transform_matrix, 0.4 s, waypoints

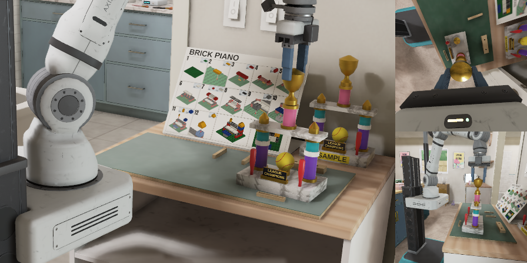R 526 -264 282, 1 0 -100, 100 -6 1, 50. Base. Camera -814 -917 568, 79 54 -28, 57 -82 5
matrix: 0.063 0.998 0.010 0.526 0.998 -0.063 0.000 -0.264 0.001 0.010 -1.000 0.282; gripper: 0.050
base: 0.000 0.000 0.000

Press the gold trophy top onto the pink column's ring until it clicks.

matrix: 0.057 0.998 0.003 0.526 0.998 -0.057 0.001 -0.263 0.002 0.003 -1.000 0.272; gripper: 0.040
base: 0.001 0.000 0.000
